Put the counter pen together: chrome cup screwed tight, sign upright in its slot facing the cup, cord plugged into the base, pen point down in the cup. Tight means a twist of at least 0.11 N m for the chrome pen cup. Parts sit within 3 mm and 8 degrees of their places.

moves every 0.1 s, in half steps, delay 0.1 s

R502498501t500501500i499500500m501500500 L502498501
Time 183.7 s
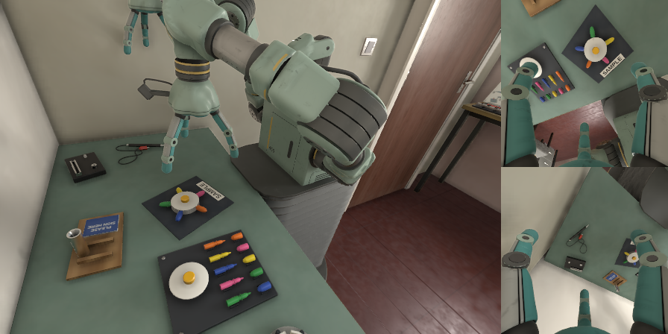C535 R427536447500600500550500413142t500418647i571541647m429541647e491507444 L477569358500600500450500586142t500582647i571459647m429459647e535532324

R493504502t500509500i492496500m508496500
R477516501500502500500t500512500i490494500m510494500
R456530498500504500500t500511500i491494500m509494500
R438544496500506500500t500507499i491495499m509495499 L501498503
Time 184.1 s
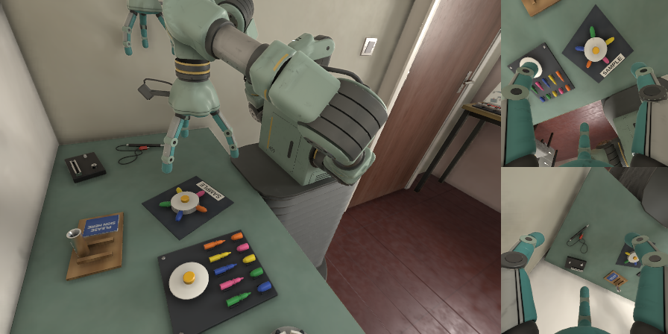C535 R423539446500600500549500413121t500431647i560534647m440534647e488509444 L477569357500600500450500586142t500582647i571459647m429459647e535532324

R435546498500506500500t500506500i491495500m509495500
R444542498500506500500t500505500i491495500m509495500
R462526500t500506500i490494500m510494500
Rt500507500i490494500m510494500
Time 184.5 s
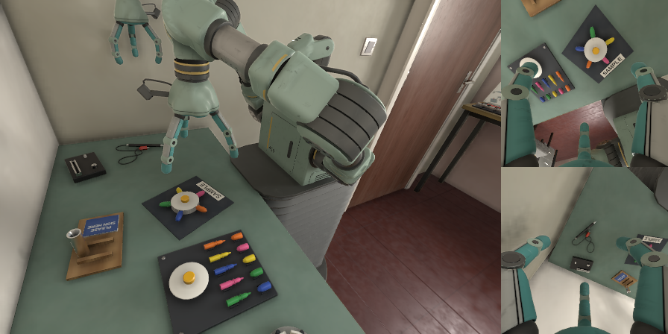C535 R415545446501600500547500412102t500438647i549529647m451529647e480514443 L477569357500600500450500586142t500582647i571459647m429459647e535532324

R496502501t500508500i490494500m510494500
Rt500508500i490494500m510494500
Rt500508500i490494500m510494500
Rt500508500i490494500m510494500
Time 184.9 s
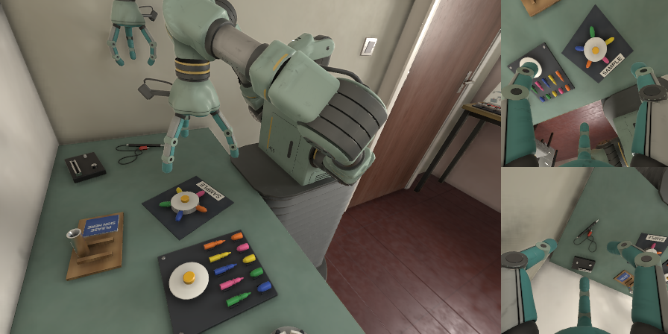C535 R414546446500600500546500411073t500449647i536521647m464521647e479514443 L477569358500600500450500586142t500582647i571459647m429459647e535532324

Rt500509500i489494500m511494500
Rt500512500i489494500m511494500
R503498503t500512500i495497500m505497500
R505496504t500512500i496497500m504497500
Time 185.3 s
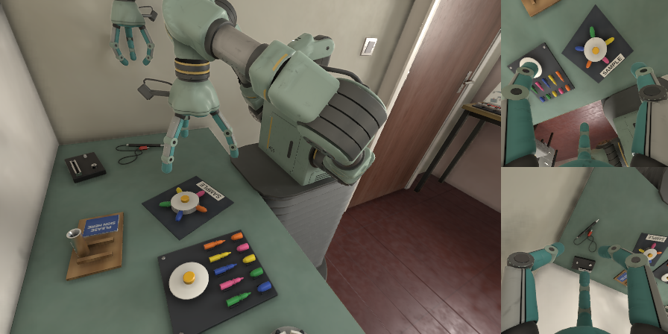C535 R414546446500600500546500411049t500461647i526515647m474515647e479514443 L477569358500600500450500586142t500582647i571459647m429459647e535532324

Rt500509500i499499500m501499500
Rt500509497i486492494m514492494
Rt500504500i499500500m501500500
Rt500507498i492496497m508496497
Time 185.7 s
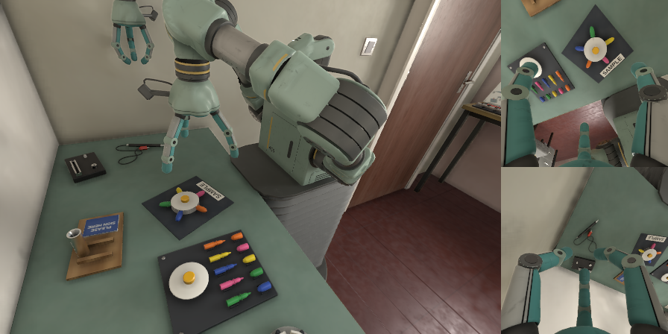C535 R414546446500600500546500411030t500472645i518510644m482510644e479514443 L477569358500600500450500586142t500582647i571459647m429459647e535532324

Rt500514495i486492493m514492493
Rt500499501i504502502m496502502 B500500501
B497503510
B493506527
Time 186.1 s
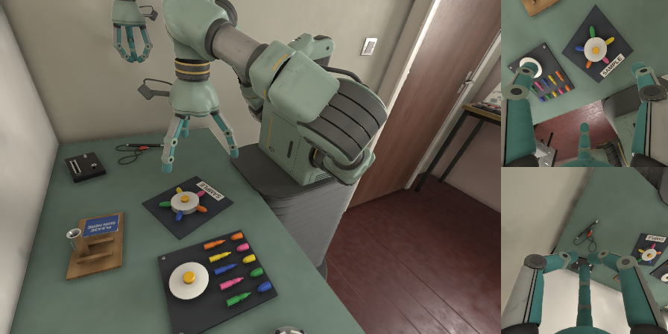C535 R414546444501600500548500412032t500474646i520511646m480511646e479514442 L478569356501600500448500586142t500582647i571459647m429459647e536532324

Ri505503501m495503501 B488511545
B484514559
B481516568
B480517572
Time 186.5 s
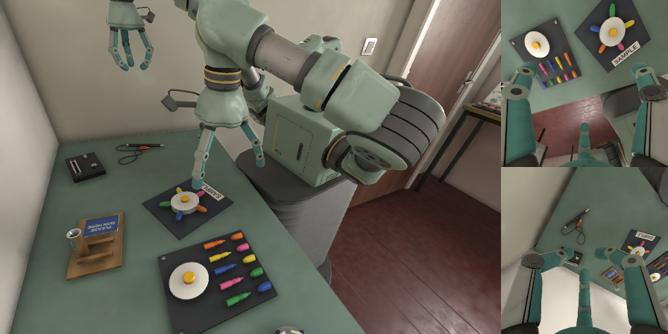C535 R425545418500600500562500422037t500473647i523513646m477513646e488514429 L503569342500600500435500576142t500582647i571459647m429459647e561532321

B480516570
B482514562
B486511549
B491508533
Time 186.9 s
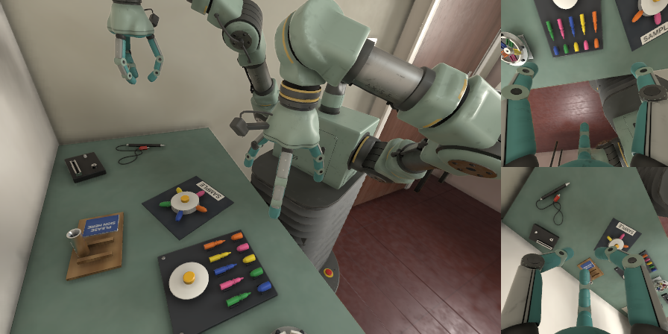C535 R437545397500600501573501432038t500473647i523513646m477513646e499514415 L526568334500600500424500565142t500582647i571459647m429459647e591532322

B497504516
B501502513
B506502524
B509504542
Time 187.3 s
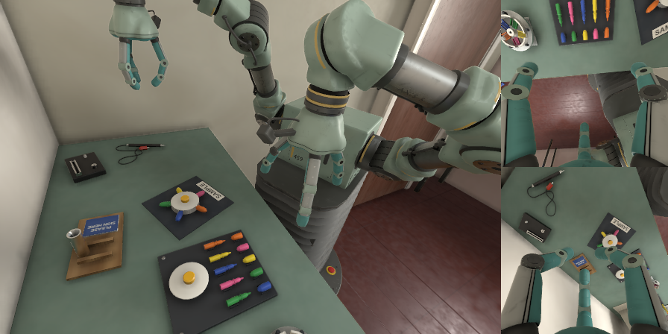C535 R439546389501600500577500436038t500473647i523513646m477513646e501514411 L531569331501600500421500561142t500582647i571459647m429459647e598532322

B512505557
B513507567
B514507572
B514507570
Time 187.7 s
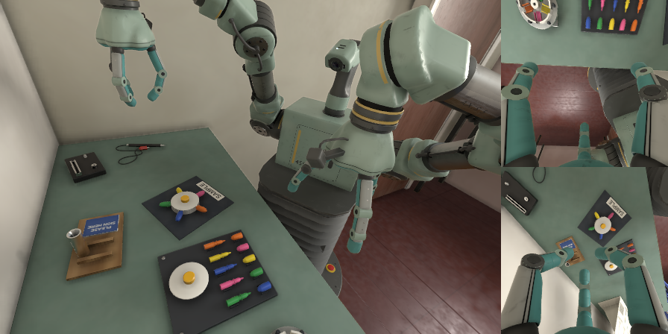C535 R449546360500600501587500450038t500473647i523513646m477513646e506514392 L550569319500600500411500546142t500582647i571459647m429459647e616532322

B513506561
B510505548
B506503532
hold
